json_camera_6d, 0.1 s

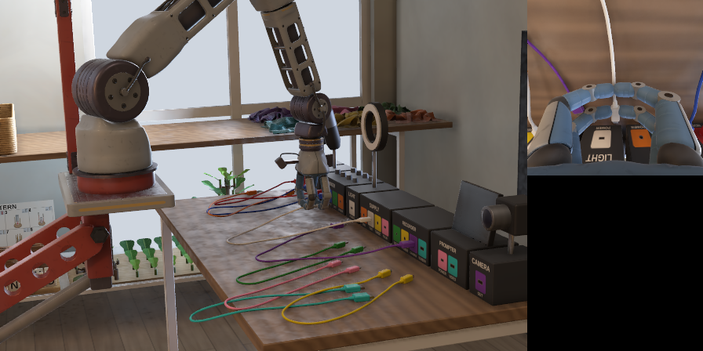R 120 83 2063, 3 98 20, -27 -19 94, 0, tips 18 -8 129, 18 6 128, -18 12 131, -18 -12 131. Base. Camera 527, -3 -98 -20
{"arm": {"position": [0.120, 0.083, 2.063], "rotation": [-0.961, 0.088, -0.262, -0.275, -0.188, 0.943], "gripper": 0.000, "thumb": [0.018, -0.008, 0.129], "index": [0.018, 0.006, 0.128], "middle": [-0.018, 0.012, 0.131], "ring": [-0.018, -0.012, 0.131]}, "base": [0.000, 0.000, 0.000]}

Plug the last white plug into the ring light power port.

{"arm": {"position": [0.144, 0.089, 2.048], "rotation": [-0.961, 0.090, -0.262, -0.275, -0.184, 0.944], "gripper": 0.000, "thumb": [0.018, 0.012, 0.113], "index": [0.018, -0.022, 0.103], "middle": [-0.018, -0.022, 0.101], "ring": [-0.018, 0.023, 0.101]}, "base": [0.000, 0.000, 0.000]}
